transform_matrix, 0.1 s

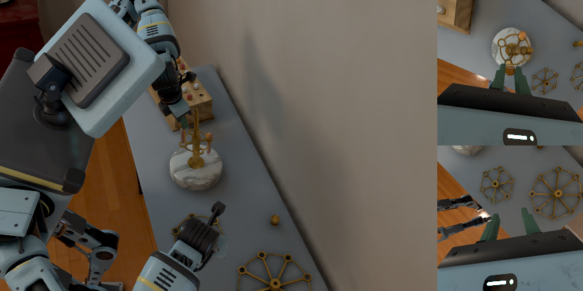R 477 -170 223, 9 43 -90, 98 -21 0, 46. L 379 242 250, 22 14 -97, 57 -82 1, 20. Base. Camera 481 -730 1220, 1 67 -74, 100 3 5
right matrix: 0.189 0.978 0.086 0.477 0.881 -0.207 0.425 -0.170 0.434 -0.005 -0.901 0.223; gripper: 0.046
left matrix: 0.791 0.572 0.217 0.379 0.555 -0.820 0.139 0.242 0.257 0.010 -0.966 0.250; gripper: 0.020
base: 0.000 0.000 0.000

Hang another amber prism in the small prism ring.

right matrix: 0.189 0.978 0.085 0.477 0.881 -0.207 0.425 -0.170 0.434 -0.005 -0.901 0.223
left matrix: 0.792 0.571 0.217 0.379 0.554 -0.821 0.138 0.241 0.257 0.011 -0.966 0.215; gripper: 0.000
